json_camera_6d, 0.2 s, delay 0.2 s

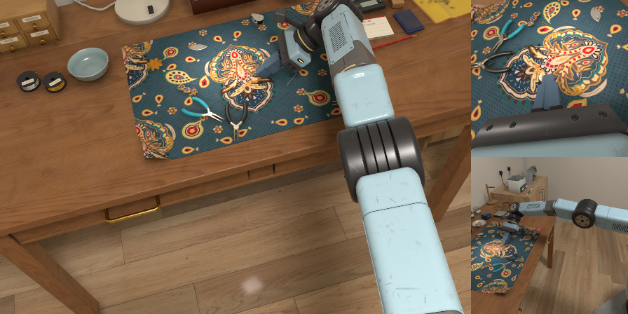R 68 -208 1163, -70 44 56, -7 -82 56, 0. Camera 873, -8 -56 -83
{"arm": {"position": [0.068, -0.208, 1.163], "rotation": [-0.711, -0.355, -0.607, -0.070, -0.823, 0.564], "gripper": 0.000}}

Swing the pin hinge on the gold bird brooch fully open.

{"arm": {"position": [0.067, -0.211, 1.161], "rotation": [-0.710, -0.355, -0.608, -0.071, -0.823, 0.563], "gripper": 0.010}}
